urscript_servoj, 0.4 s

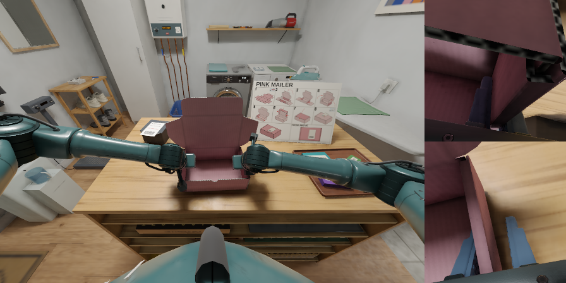R joints 66 38 -86 112 -146 80 -104, 505 -132 29, 58 -3 -82, 1 -100 5, 26. L joints 91 33 -114 112 -137 67 -83, 503 116 36, 58 1 -81, -3 100 -1, 10. Torso joints 408. Base. Head 0 40. Camera 110 -1 486, 77 0 -64, 0 -100 0
servoj([1.1551, 0.6688, -1.4989, 1.9499, -2.5449, 1.3945, -1.8134]) # right
rq_move(194) # right
servoj([1.5845, 0.5829, -1.9882, 1.9586, -2.3927, 1.1771, -1.4455]) # left
rq_move(233) # left
set_torso([0.408])
set_base([0.000, 0.000, 0.0000])
set_head([0.0008, 0.6978])

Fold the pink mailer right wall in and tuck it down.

servoj([1.1577, 0.6519, -1.4982, 1.9047, -2.5183, 1.3975, -1.8266]) # right
rq_move(101) # right
servoj([1.5702, 0.6081, -2.0031, 1.9600, -2.4039, 1.1372, -1.4627]) # left
rq_move(177) # left
set_torso([0.406])
set_base([0.000, 0.000, 0.0005])
